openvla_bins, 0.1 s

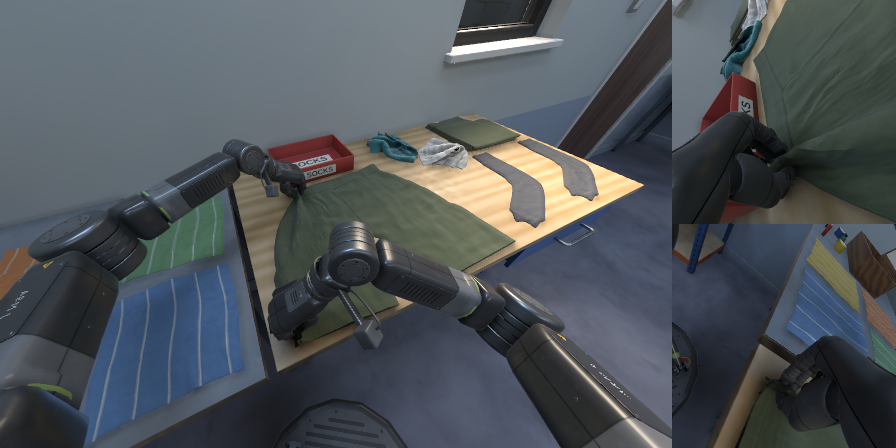R -71 205 430, -1 65 76, -94 26 -23, 0, tips 13 46 120, 17 59 125, 4 58 125, -13 54 122, -28 55 109. L -134 -93 714, -9 49 87, -84 44 -33, 1, tips 16 -45 121, 20 -61 125, 4 -59 124, -12 -56 122, -28 -58 110. Base. Head 7 37. Camera 1267, -2 -69 -72

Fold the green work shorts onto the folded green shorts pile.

128 128 128 128 128 128 0 128 128 128 128 128 128 128 128 128 128 127 128 128 127 128 128 128 128 128 128 128 0 128 128 128 128 128 128 128 129 128 128 128 128 128 128 128 128 128 128 128 128
